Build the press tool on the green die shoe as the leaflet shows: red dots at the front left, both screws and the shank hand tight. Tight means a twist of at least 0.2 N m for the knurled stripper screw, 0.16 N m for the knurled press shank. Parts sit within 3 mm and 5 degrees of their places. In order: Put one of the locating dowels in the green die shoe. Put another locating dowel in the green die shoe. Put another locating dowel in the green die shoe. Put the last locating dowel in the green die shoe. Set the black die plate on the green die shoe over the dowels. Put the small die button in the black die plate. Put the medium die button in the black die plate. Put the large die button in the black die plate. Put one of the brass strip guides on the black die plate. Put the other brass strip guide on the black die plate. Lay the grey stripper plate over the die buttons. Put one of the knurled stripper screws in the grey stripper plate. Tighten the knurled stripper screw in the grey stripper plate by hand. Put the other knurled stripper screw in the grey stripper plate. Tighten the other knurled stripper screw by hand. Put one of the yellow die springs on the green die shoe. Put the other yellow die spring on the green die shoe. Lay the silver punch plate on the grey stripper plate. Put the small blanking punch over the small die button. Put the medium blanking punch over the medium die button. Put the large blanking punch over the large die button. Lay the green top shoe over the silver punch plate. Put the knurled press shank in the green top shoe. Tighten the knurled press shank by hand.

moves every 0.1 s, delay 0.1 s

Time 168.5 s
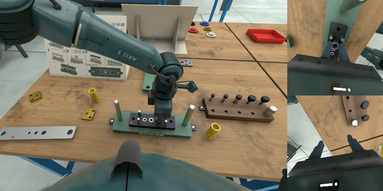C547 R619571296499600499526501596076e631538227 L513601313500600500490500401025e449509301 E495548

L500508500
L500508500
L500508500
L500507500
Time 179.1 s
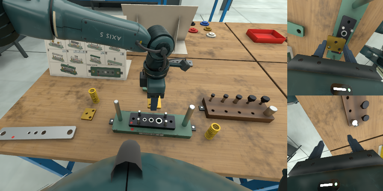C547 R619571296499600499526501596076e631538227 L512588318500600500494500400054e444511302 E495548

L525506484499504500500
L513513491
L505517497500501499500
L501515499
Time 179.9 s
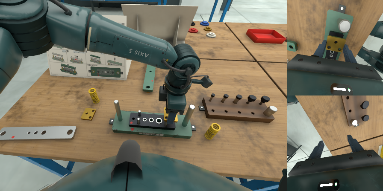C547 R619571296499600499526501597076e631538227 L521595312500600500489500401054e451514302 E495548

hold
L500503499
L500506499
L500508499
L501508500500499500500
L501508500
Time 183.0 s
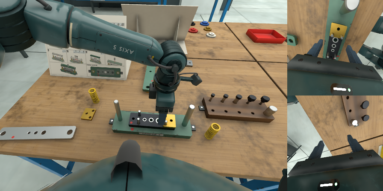C547 R619571296499600499526501597076e631538227 L509594314500600500489500401076e440512302 E495548

L447505509
L446505509
L446505509500501500500
L445505509
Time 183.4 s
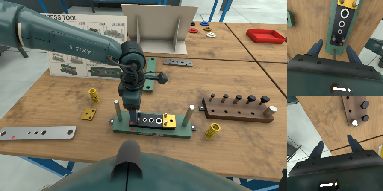C547 R619571296499600499526501596076e631538227 L486596319500600500488500401076e419511299 E495548

L445504510500501501500
L446504510499501501500e462501482
L446505510
L447505509500501500500
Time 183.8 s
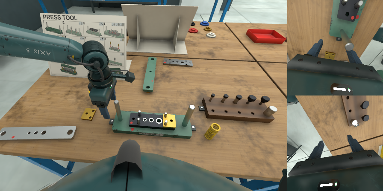C547 R619571296499600499526501596076e631538227 L462598323500600500486500401076e401512291 E495548

L450504508
L457505507
L470510505
L483515503500501501500
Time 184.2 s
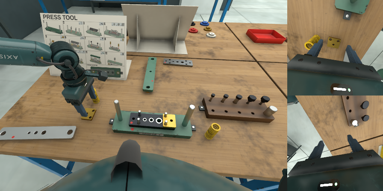C547 R619571296499600499526501596076e631538227 L444601326501600500485500401076e389516284 E495548

L492517502
L498517501e503504504
L500510500
L501503500
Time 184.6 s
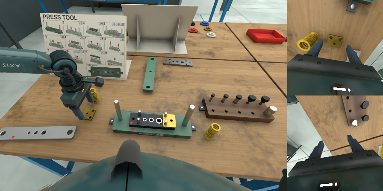C547 R619571296499600499526501596076e631538227 L442607327500600500485500401076e390518285 E495548

hold
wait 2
L500503500
L500508500
L500514500500499500500
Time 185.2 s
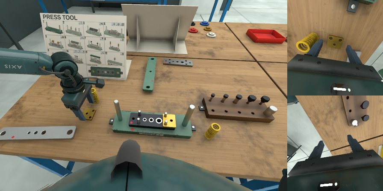C547 R619571296499600499526501597076e631538227 L442608327500600500485500401076e390519285 E495548

L501516500e500513503
L500513501e499514502
L500509500e496511499
L500504500
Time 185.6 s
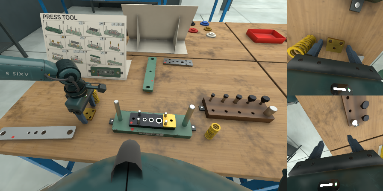C547 R619571296499600499526501597076e631538227 L443614327500600500485500401076e390524286 E495548

hold
hold
L500500500500500500460
L500500500500500500460
L500500500500500500460
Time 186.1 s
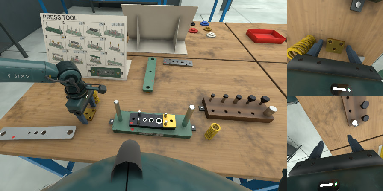C547 R619571296499600499526501597076e631538227 L443615327500600500486500401069e390525286 E495548

L500500500500500500460
L500500500500500500460
L500500500500500500490
L500500500500500500490
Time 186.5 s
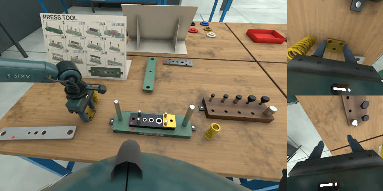C547 R619571296499600499526501596076e631538227 L443615327500600500486500401054e390525286 E495548

L500500500500500500490
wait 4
L500494500
L500485500
L501472500
L501460500
L500452500
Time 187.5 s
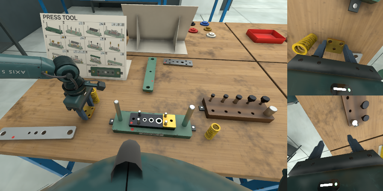C547 R619571296499600499526501596076e631538227 L443606327500600500486500401054e388520284 E495548

L502451499
L510452498e503478495
L520455496e509476499
L532466493500499500500e517479507
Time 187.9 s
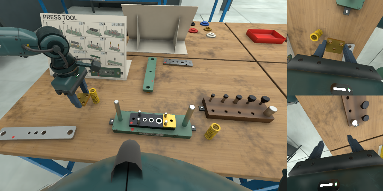C547 R619571296499600499526501597076e631538227 L446585326500600500486500401054e389510281 E495548

L541477491e523483513
L547487490500499500500
L549494489500499500500
L551497489
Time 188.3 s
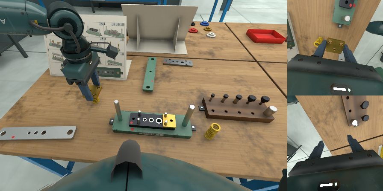C547 R619571296499600499526501597076e631538227 L463576322500600500487500401054e401504288 E495548

L550497489500499499500
L547499489e537493515
L543503490500499500500
L533515493500499500500
